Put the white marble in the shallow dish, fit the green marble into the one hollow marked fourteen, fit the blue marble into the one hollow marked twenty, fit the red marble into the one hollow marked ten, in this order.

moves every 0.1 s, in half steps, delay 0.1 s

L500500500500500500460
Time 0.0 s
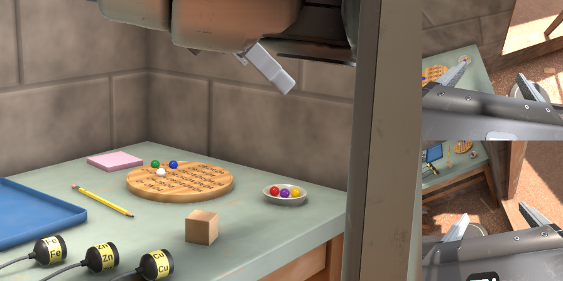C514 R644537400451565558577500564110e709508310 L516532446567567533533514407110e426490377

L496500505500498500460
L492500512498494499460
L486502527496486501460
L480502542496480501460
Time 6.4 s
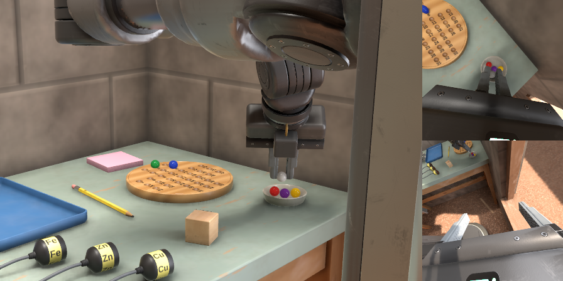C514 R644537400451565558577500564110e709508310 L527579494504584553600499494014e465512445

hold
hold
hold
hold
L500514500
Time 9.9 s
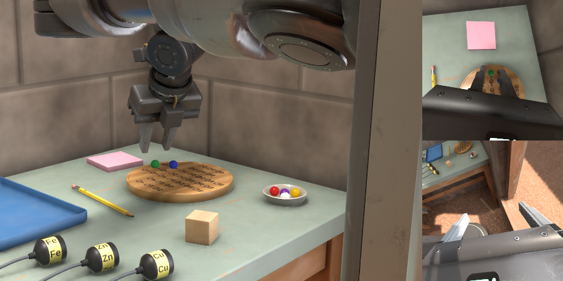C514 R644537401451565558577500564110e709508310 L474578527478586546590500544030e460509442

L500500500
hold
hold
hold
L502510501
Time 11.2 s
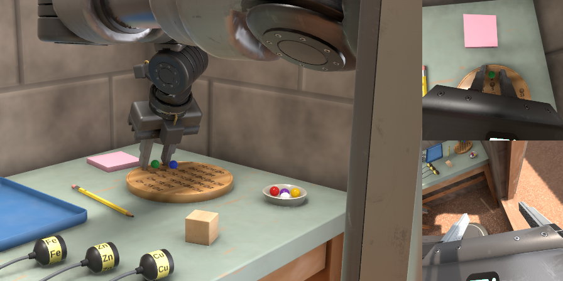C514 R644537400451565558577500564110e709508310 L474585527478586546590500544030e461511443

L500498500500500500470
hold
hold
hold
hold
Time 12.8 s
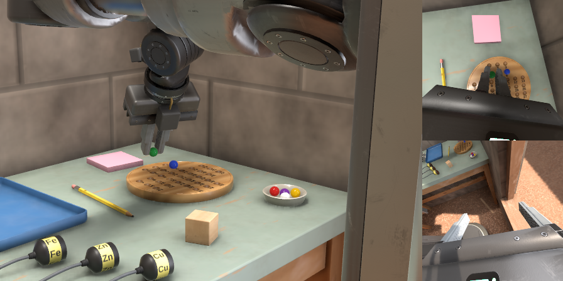C514 R644537401451565558577500564110e709508310 L473577517481587546592500539014e455505437

L498508431496510499500
L500512454496506499500e476486473
L499512473
L499508489
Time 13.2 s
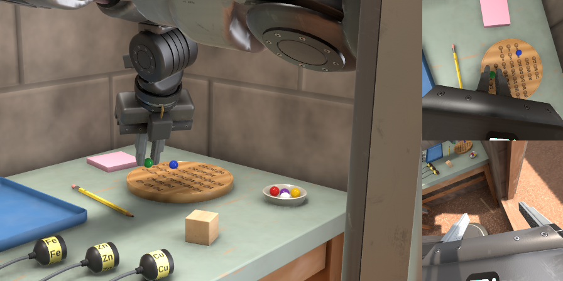C514 R644537400451565558577500564110e709508310 L473578504484588546594500533014e446499428

hold
hold
hold
hold
L501510498500502500500
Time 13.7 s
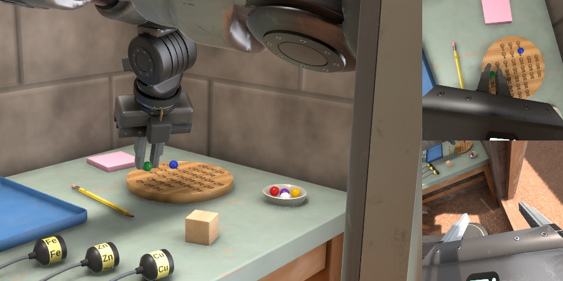C514 R644537400451565558577500564110e709508310 L473579504484588545594500533014e446499428

L501520498
L500526500
L500524500
L500518500
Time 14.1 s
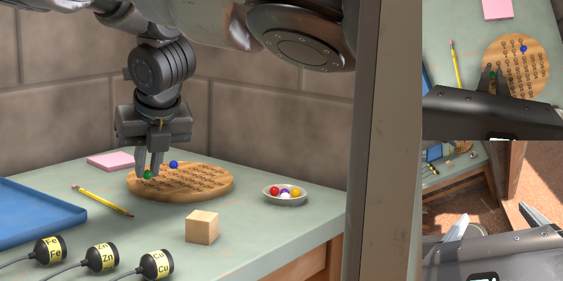C514 R644537400451565558577500564110e709508310 L473583504484588545595500533014e447499428

L500510500502502501517
hold
L501500498500500500500
hold
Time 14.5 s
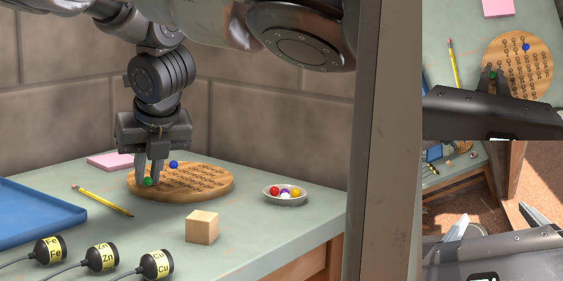C514 R644537400451565558577500564110e709508310 L473585503485587546595500532022e447500429

hold
L500500500
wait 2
L500488500
L501476504
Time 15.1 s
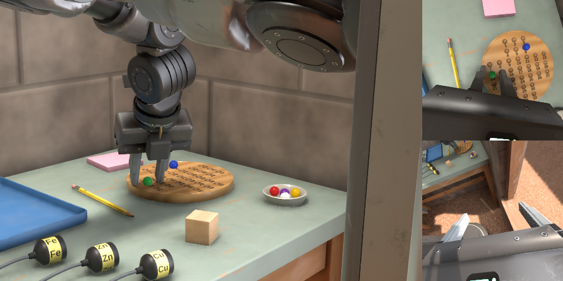C514 R644537400451565558577500564110e709508310 L473585503484588546595500532031e447500429

L509464521500502500500
L516462540502506501500
L528470566502510501500
L534484582502510501500
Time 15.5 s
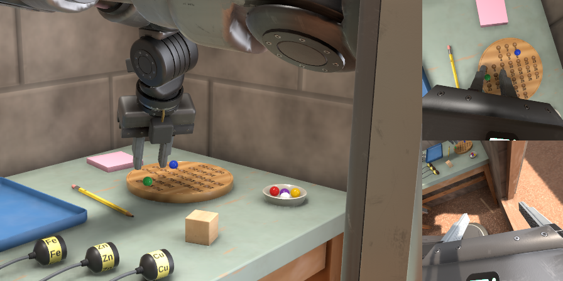C514 R644537400451565558577500564110e709508310 L474578508485587546595500530031e448500430

L532500579502508501500
L526508565504506501500
L516508542504504501500
L510506524
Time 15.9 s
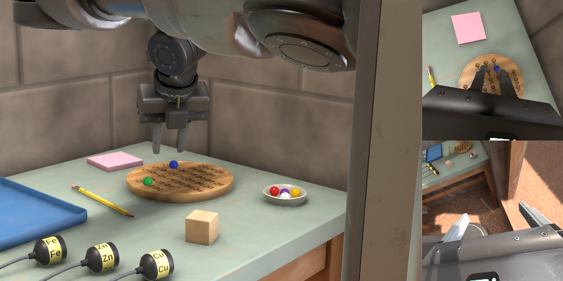C514 R644537401451565558577500564110e709508310 L481578524488587548597500524031e457507439

L504504509
hold
hold
hold
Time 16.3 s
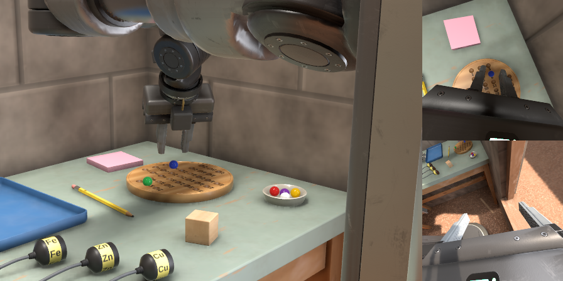C514 R644537400451565558577500564110e709508310 L482579527488586549597500523031e459509441

hold
L499510502500502500500
L501520502
L501526502
L500524500
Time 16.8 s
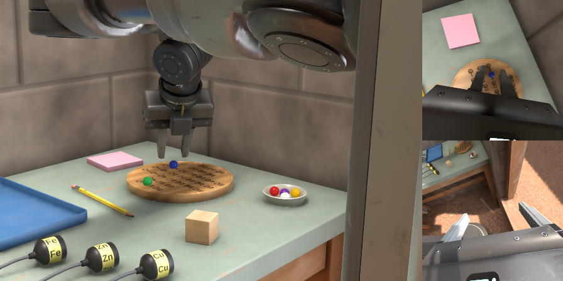C514 R644537400451565558577500564110e709508310 L482581527489586549597500523031e459509441

L501518498
L501510498
L500504500
L500502500
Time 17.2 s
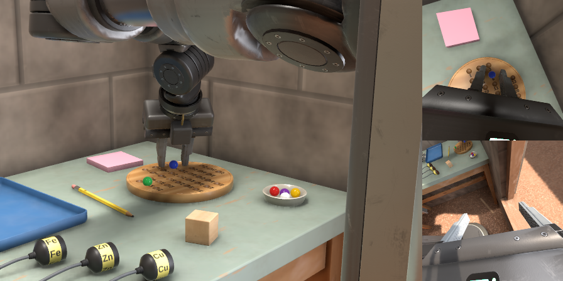C514 R644537400451565558577500564110e709508310 L482585527489586549597500523031e460510441

hold
L500500500500500500470
hold
hold
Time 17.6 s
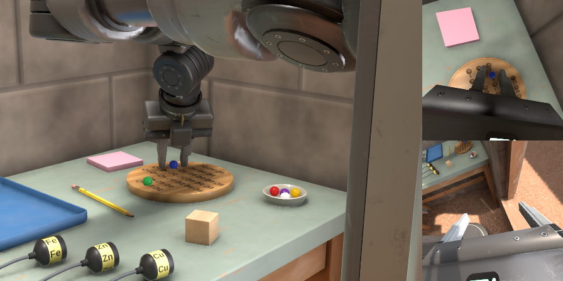C514 R644537400451565558577500564110e709508310 L482585527489586549597500523015e460510441

hold
hold
hold
L502486499
L506474500500498500500
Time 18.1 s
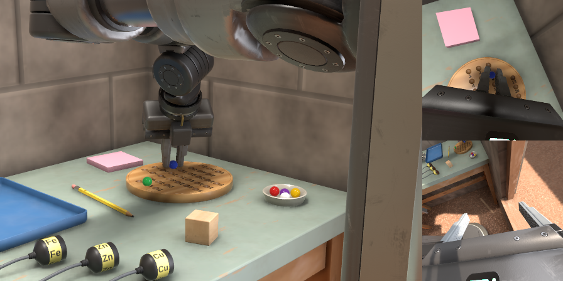C514 R644537401451565558577500564110e709508310 L482585527489586549597500523014e460510441

L523464498500490500500
L547462496499484502500
L563474497499480502500
L565494497499480502500
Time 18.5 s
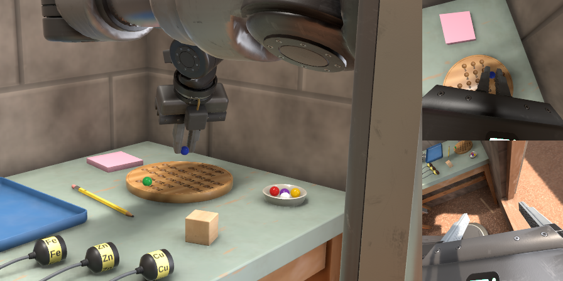C514 R644537400452565558577500564110e709508310 L488577527485586548595500530014e462510443

L551506497498486499500
L530508498498492499500e525504515
L513504499e511498507
hold
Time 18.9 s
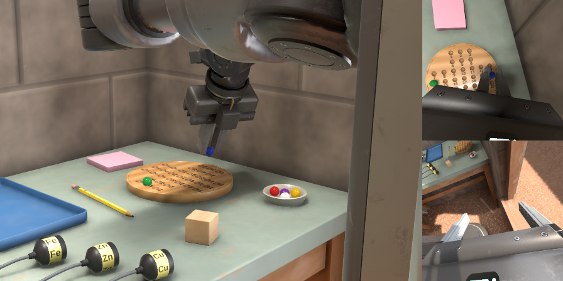C514 R644537401451565558577500564110e709508310 L498578526481587546592500539014e471513449

L501500498
hold
hold
L500500500
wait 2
L499510502502500501500
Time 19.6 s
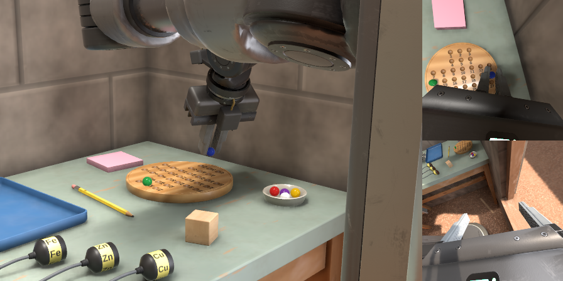C514 R644537400451565558577500564110e709508310 L498579526481587546592500539014e472513449

L498520501
L498526501
L498526501
L500520500
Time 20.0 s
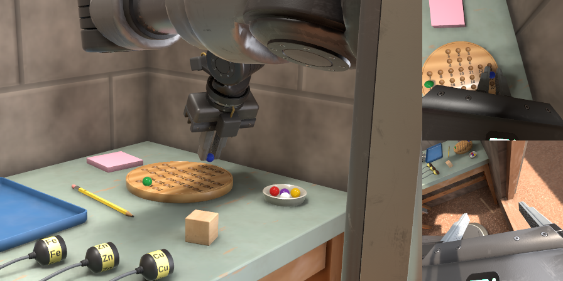C514 R644537400451565558577500564110e709508310 L497582527480586546592500539014e472514449

L500510500500500500510
L501504498500500500508
hold
L500500500
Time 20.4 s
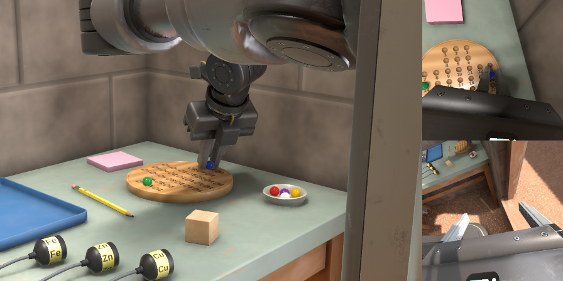C514 R644537400451565558577500564110e709508310 L497585527480586546592500539016e472515449

hold
hold
hold
hold
hold
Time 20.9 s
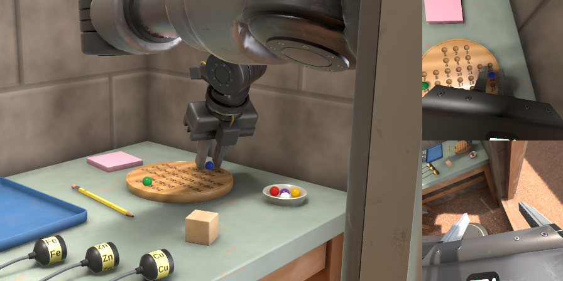C514 R644537400451565558577500564110e709508310 L497585527480586546592500539022e472515449

L500488500
L503476497500498500500
L517468482504490501500
L532468467505484504500e516492511
L535476464505482505500e526482518
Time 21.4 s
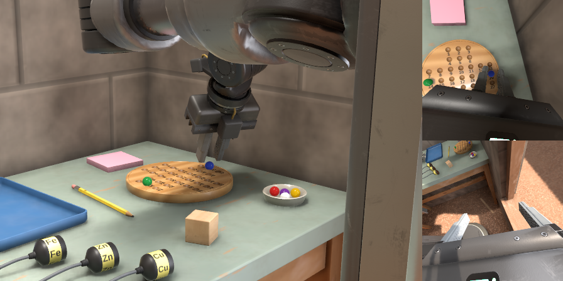C514 R644537401451565558577500564110e709508310 L498581525479586547591500541022e472514449

L533488470505484505500e534472520
L528494474505484505500e533458522
L526496474505484504500e537446523
Re502502501 L525496470505482505500e549438524
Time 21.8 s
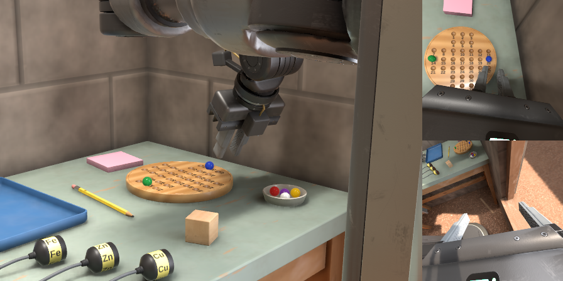C514 R644537401451565558577500564110e709508310 L506578519471583547586501552022e478508453

L530496465507478506500e568434525
L535496462508474508500e590434527
L541502455508470508500e613440527
L543506450508470508500e627448520
